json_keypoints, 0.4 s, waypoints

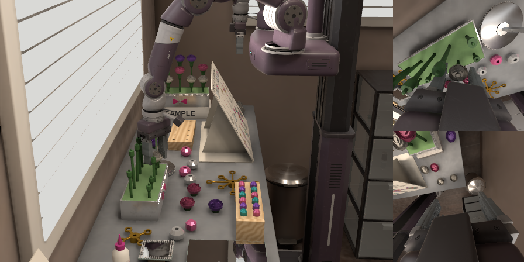R 174 -529 272, 0 0 -100, 0 -100 0, 94. L 441 328 117, -1 -1 -100, -61 -79 1, 51. Base. Camera 236 1750 741, 5 -93 -35, -100 -6 0
{"right": {"points": [174.2, -528.7, 392.5, 173.9, -471.5, 272.5, 174.0, -585.5, 272.4]}, "left": {"points": [441.8, 328.6, 237.2, 418.9, 299.8, 117.5, 462.4, 356.2, 116.8]}, "base": [0.0, 0.0, 0.000]}

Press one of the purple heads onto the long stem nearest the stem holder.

{"right": {"points": [186.8, -531.5, 375.6, 184.3, -487.5, 256.0, 192.0, -572.5, 255.1]}, "left": {"points": [442.0, 328.1, 252.8, 419.3, 299.3, 133.1, 462.8, 355.7, 132.5]}}
